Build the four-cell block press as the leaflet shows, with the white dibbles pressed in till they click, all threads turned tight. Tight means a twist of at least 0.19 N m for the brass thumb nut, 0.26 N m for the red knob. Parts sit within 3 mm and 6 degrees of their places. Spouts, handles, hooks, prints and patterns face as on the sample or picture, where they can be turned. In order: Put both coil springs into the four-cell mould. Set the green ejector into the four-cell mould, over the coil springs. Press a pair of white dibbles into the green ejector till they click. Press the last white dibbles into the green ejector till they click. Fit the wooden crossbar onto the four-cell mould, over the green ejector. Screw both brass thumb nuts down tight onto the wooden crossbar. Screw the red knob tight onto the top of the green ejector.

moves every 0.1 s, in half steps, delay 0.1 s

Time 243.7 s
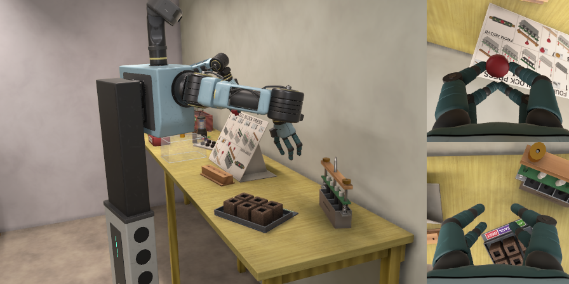C514 R569604622529594520537508407042t518471631i519529631m481528631r481471631e549546535 L525574704535593513442510581031t518523630i519476631m481494626r481506626e442543731

B512488443
B514487435
B516486429
B516485426
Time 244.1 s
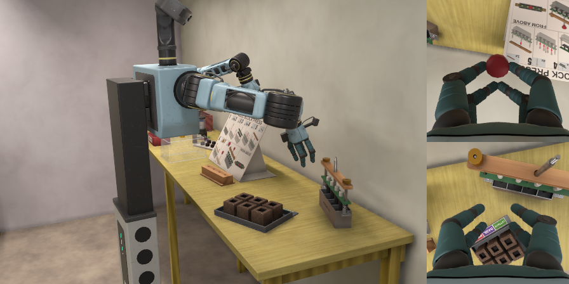C514 R577605598532594515521508403042t518471631i519529631m481528631r481471631e542546516 L548574686536593507457510590031t518523630i519476631m481494626r481506626e470543728

Lt500483495i500529488 B517484423
B517483422
B517483423
B516484426
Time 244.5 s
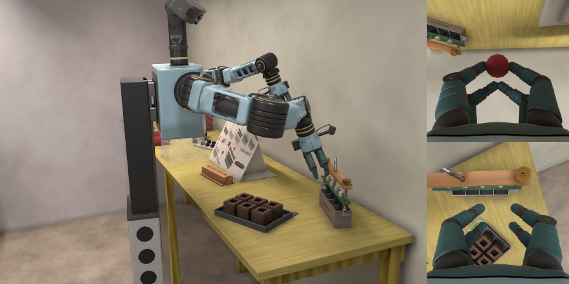C514 R582605565534594507498508400042t518471631i519529631m481528631r481471631e529546493 L574574657537593499478510597031t518523630i519476631m481494626r481506626e507543716

L496498500 B515486430
B513487436
B512489444
B510490453
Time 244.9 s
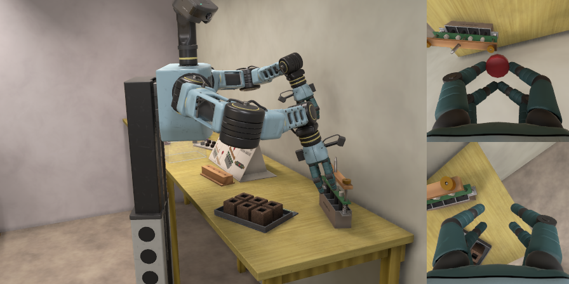C514 R579605534535594500477508403042t518471631i519529631m481528631r481471631e511546475 L591574625536593491499510600031t518523631i519476631m481494626r481506626e537543697

B508492462
B506495473
B504498485
hold
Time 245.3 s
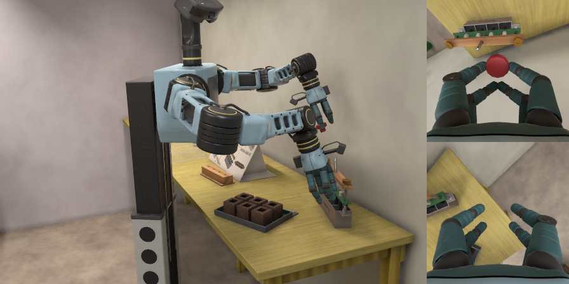C514 R574605517535594496465509407042t518471631i519529631m481528631r481471631e500546466 L597574606535593487511510599031t518523631i519476631m481494626r481506626e553543684

hold
hold
hold
hold
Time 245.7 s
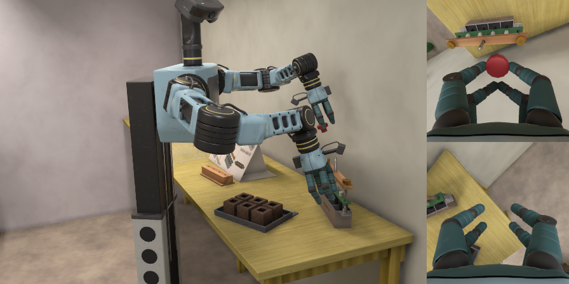C514 R574604516535594495465508407042t518471631i519529631m481528631r481471631e500546466 L597574606534593486512510599031t518523631i519476631m481494626r481506626e554543683

R508494507500482504500 L507500483504500507500
R521486519499462507500 L516502470506500517500
R536480531501436511500 L531502446512498532500
R547480539503416510500 L540504428516498541500
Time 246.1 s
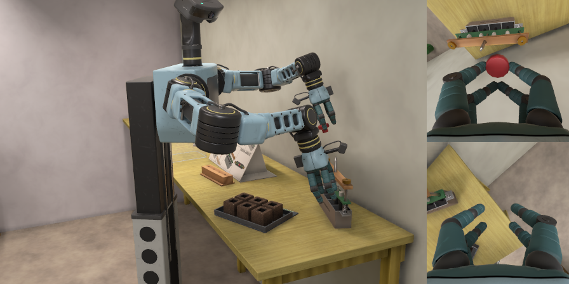C514 R575604517533594498473507404042t518471631i519529631m481528631r481471631e501546467 L598574604531594488512509599031t518523631i519476631m481494626r481506626e556542680

R553482543506404508500 L540504424516500541500
R554488545509398504500 L533504432515500535500
R551492548513396498500 L520502452510500524500
R550494551514396493500 L511500472507500514500
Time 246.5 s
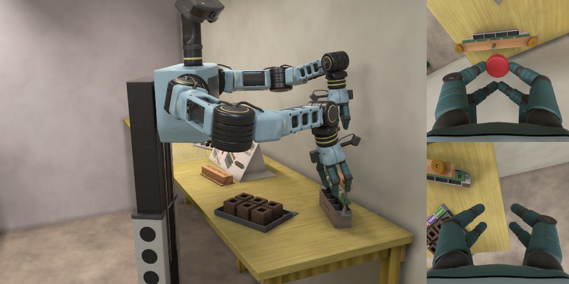C514 R584601525523596516525510404042t518471631i519529631m481528631r481471631e510546470 L605576592507600497510502599031t518523631i519476631m481494626r481506626e564540658

R549498554518396487500 L502498490
R549500554520398481500 L499498498501500502500
R548510552523400475500
R548518550524404472500
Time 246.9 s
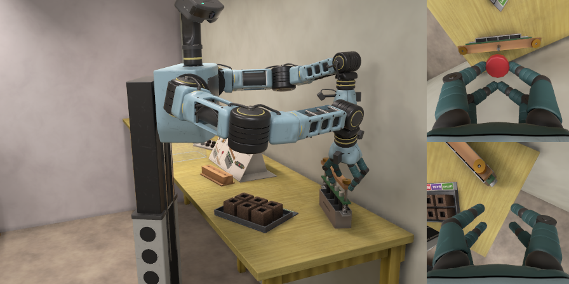C514 R593601534512592536577515438042t518471631i519529631m481528631r481471631e519549477 L607576588500600500510500600031t518523631i519476631m481494626r481506626e564538650

R542528544524414472500
R534528537522430473500
R522524527518450478500
R513516518512468483500
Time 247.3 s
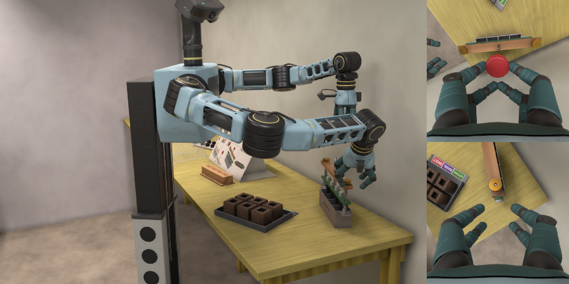C514 R601605542501585553599507487042t518471631i519529631m481528631r481471631e527555487 L607576588500600500510500600031t518523631i519476631m481494626r481506626e564538650

hold
hold
hold
hold
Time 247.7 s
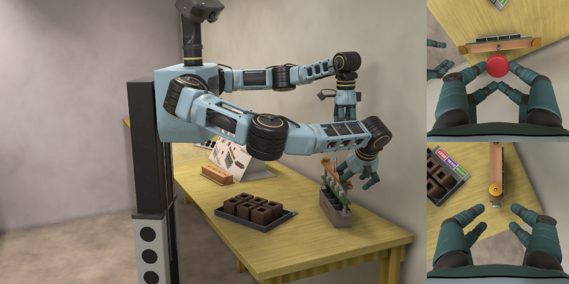C514 R602607544499582558600500501042t518471631i519529631m481528631r481471631e529557490 L607576588500600500510500600031t518523631i519476631m481494626r481506626e564538650

hold
R495510512 L497516504
R492520520 L496534504
R490532530500498500500 L494552505
R491536531 L493562504
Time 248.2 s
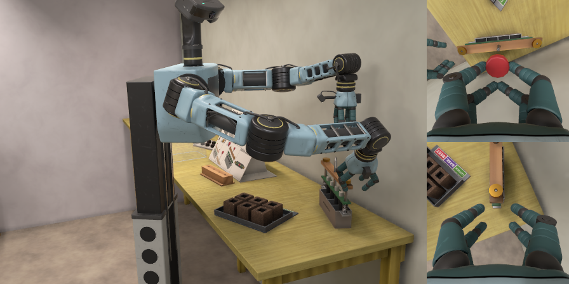C514 R602609545500582557600500501042t518471631i519529631m481528631r481471631e529557490 L607578588500600500510500600031t518523631i519476631m481494626r481506626e564539650

R493536530 L493564504
R496532527 L493562504
R496526520 L495548503
R496518515 L495534503
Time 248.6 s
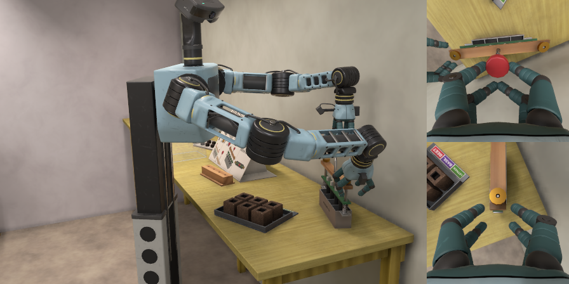C514 R601615550499582558600500502042t518471631i519529631m481528631r481471631e530560493 L606589588500600500510500600031t518523631i519476631m481494626r481506626e564544652

L496518502
hold
hold
hold
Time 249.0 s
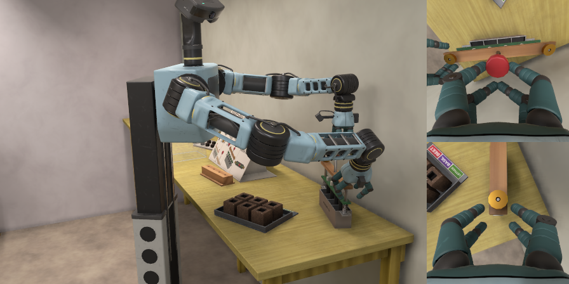C514 R601617552499582557600500502042t518471631i519529631m481528631r481471631e530561494 L606594589500600500510500600031t518523631i519476631m481494626r481506626e564546653

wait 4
L496498502
hold
hold
hold
L498502501
L498504501
L496508502
L496508502
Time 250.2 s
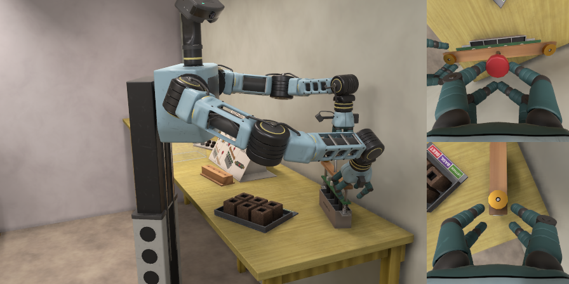C514 R601617552499582558600500502042t518471631i519529631m481528631r481471631e530561494 L606594589500600500510500600031t518523631i519476631m481494626r481506626e564547653

L496508502498500501500
L498508501
hold
hold
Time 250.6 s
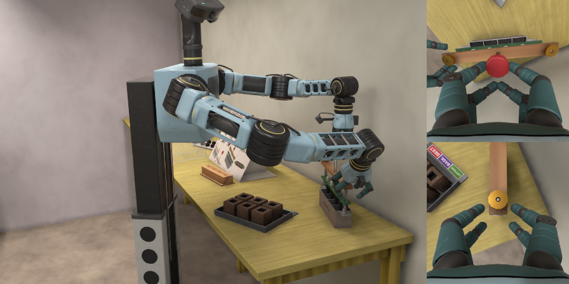C514 R601617552499582558600500502042t518471631i519529631m481528631r481471631e530561494 L606596589500600500510501600031t518523631i519476631m481494626r481506626e563547653

L496500502
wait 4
Rt500506500i500494500m500494500r500506500 L496500497500524500500t500487496i500522492m500505497r500495497
Rt500512500i500488500m500488500r500512500 L496500493500554500500t500496499i500508498m500502499r500498499
Rt500512500i500488500m500488500r500512500 L494500487500590500500t500499500i500501500m500501500r500499500
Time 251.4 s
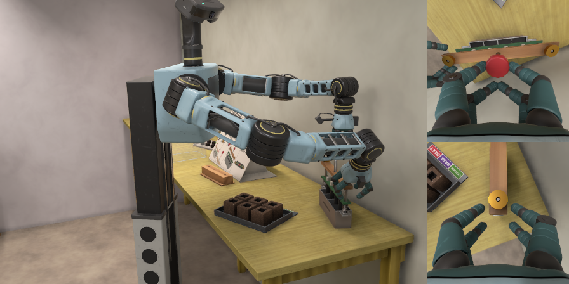C514 R601617552499582558600500502040t518472631i519528631m481528631r481472631e530561494 L606596589500600499513501599031t518523631i519476631m481494626r481506626e563548653

R498500501t500504499i500494499m500494499r500507499 L489500483499616498500t500499500i500501500m500501500r500499500
Rt500513494i500479491m500480491r500521491 L483500484499632498500
Rt500525487i500463478m500466479r500535478 L479500486499638498500
Rt500531482i500455469m500461471r500539471 L477500489499638498500
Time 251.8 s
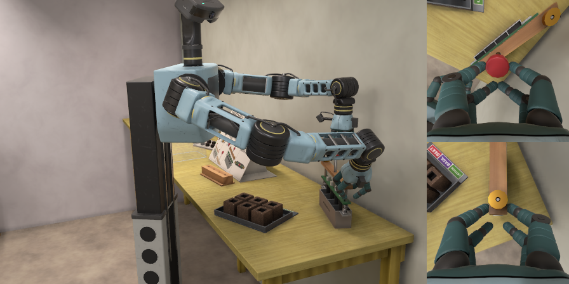C514 R601617552499582558600500502023t518481631i519520631m481514629r481486630e530561494 L604596586499600499568501573034t519524631i519474631m481493626r481507626e564547651

R496498502499502498500m500471478r500528478 L477500494500638500500
Rt500532482i500455468m500470477r500529477 L475500499500638500500i500503499
Rt500531483 L475502504500638500500t500497499i500504499
L475502508499638498500
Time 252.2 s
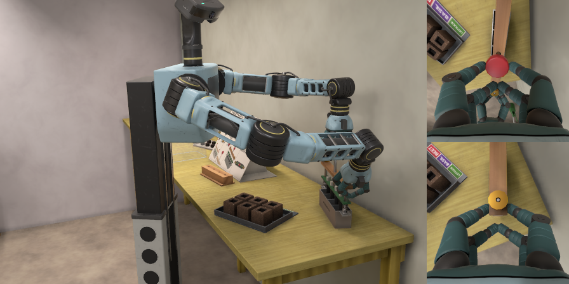C514 R601617552500582557600499501021t518482630i519519630m481505625r481495625e530561494 L601596584499600500600501500034t519524631i519474631m481493626r481507626e564546652

L478500513499640498500i500505499
L481500516500640500500t500498500i500504499m500493504r500508504
L486500521500640500500t500494499i500511497m500500502r500500502
L489500523500638500500t500488496i500519494m500508497r500492497
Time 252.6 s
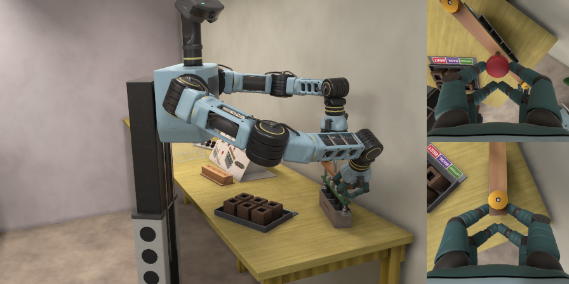C514 R601617552500582557600499501021t518482630i519519630m481505625r481495625e530561494 L597596586500600500567500426033t519524631i519475631m481492627r481508627e564545655

L492500524498638501500t500486496i500522493m500514494r500486494
L496500524500638500500t500488496i500518494m500508496r500491496
L501500524500638500500t500491498i500514496m500503499r500497499
L507500523500640500500t500494498i500510497m500500501r500500501
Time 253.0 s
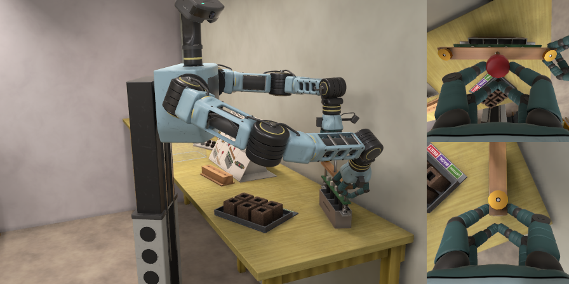C514 R601617552500582557600499501021t518482630i519519630m481505625r481495625e530561494 L596596590500600500480500402031t519524630i519476631m481494627r481506627e563544660

L511500521500640500500t500495499i500508498m500498501r500502501
L513500518500640500500t500496499i500506499m500497501r500503501
L516500514500638500500i500505499
L518500509500638500500i500506499
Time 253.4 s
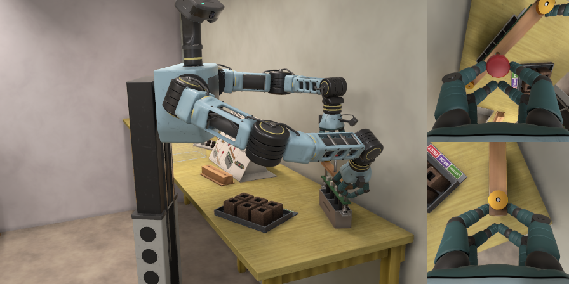C514 R601617552500582557600499501021t518482630i519519630m481505625r481495625e530561494 L598596593500600500420500440033t519524631i519476631m481492628r481508628e563543661

L521500505500638500500t500494499i500508498m500501500r500499500
L520500499500640500500t500493499i500510498m500503499r500497499
L518500495500636500500t500492498i500511497m500504498r500496498
L515500495499620498500t500494499i500510498m500502499r500498499
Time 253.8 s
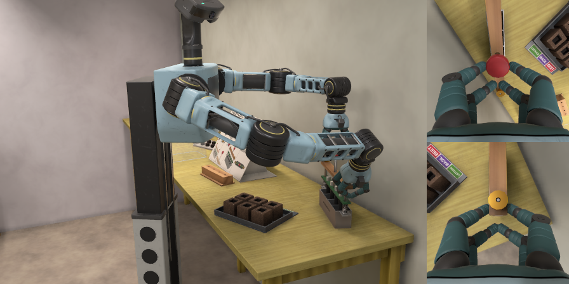C514 R601617552500582557600499501021t518482630i519519630m481505625r481495625e530561494 L602596594500600500402500518032t519524631i519475631m481492629r481508629e563542660

L513500494499594498500t500496499i500507498m500498500r500502500
L506500495500560500500t500497500i500506499m500496502r500504502
Lt500498500i500504500m500495502r500505502
L498500501t500497499i500505499m500497501r500503501
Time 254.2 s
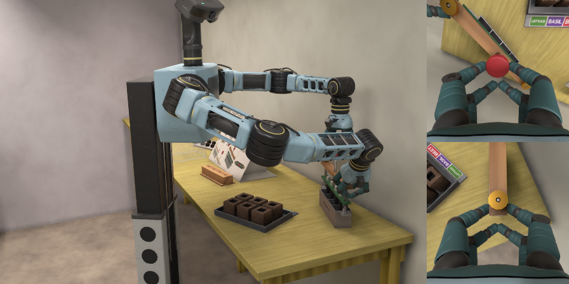C514 R601617552500582557600499501021t518482630i519519630m481505625r481495625e530561494 L604596593500600500429500571033t519524631i519475631m481491628r481509628e563542658

hold
Lt500498499i500504499m500499500r500501500
Lt500496499i500507498m500502499r500498499
Lt500498500i500504500m500501500r500499500
Ri500454467 L496500502499500498500t500499500i500500501m500500501r500500501
L495500503501486497500t500502500i500497500m500497500r500503500
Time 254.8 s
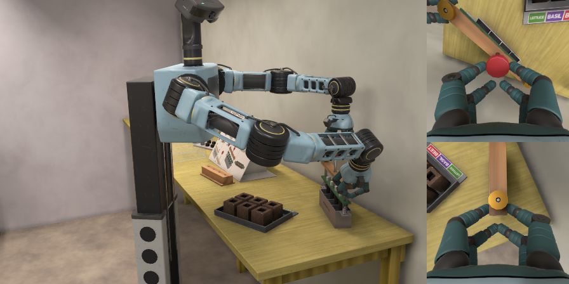C514 R601617552500582557600499501021t518482630i519519630m481505625r481495625e530561494 L604596592499600500432500574034t519524631i519475631m481489629r481511629e563542658

L492500506501460497500t500504500i500496500m500495500r500505500
L488500508500424500500t500510500i500491499m500484501r500516501
L482498509500390500500t500507500i500493499m500483501r500516501
L477498507500368500500t500502500i500498500m500486501r500514501
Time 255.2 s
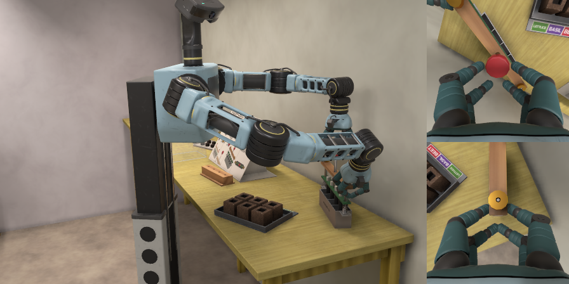C514 R601617552500582557600499501021t518482630i519519630m481505625r481495625e530561494 L603596593500600500414500552046t519531631i519468631m481480630r481520630e563542659

L473498505500358500500i500502500
L473498500498354501500
L475498495497354499500m500498500
L477498489500354500500
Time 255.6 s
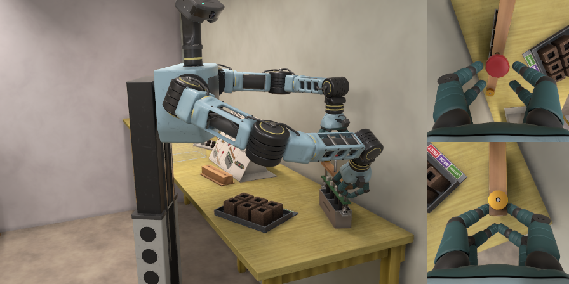C514 R601617552500582557600499501021t518482630i519519630m481505625r481495625e530561494 L599596594500600500404500471047t519531631i519468631m481470631r481530631e563543661

L481498485500354500500r500501500
L484498481500352500500
L487498479500352500500
L494498479500352500500
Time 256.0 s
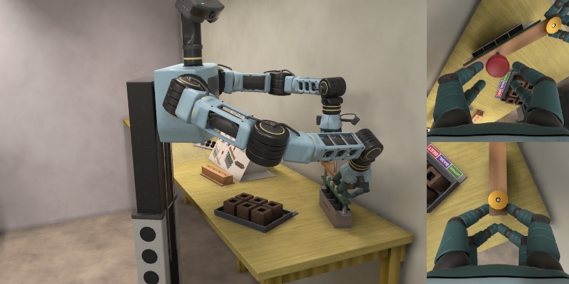C514 R601617552500582557600499501021t518482630i519519630m481505625r481495625e530561494 L596596591500600500462500408046t519531631i519469631m481469631r481531631e563544660

L498500479498352501500
L503500479499354498500
L508500480499354498500
L512498483499354498500
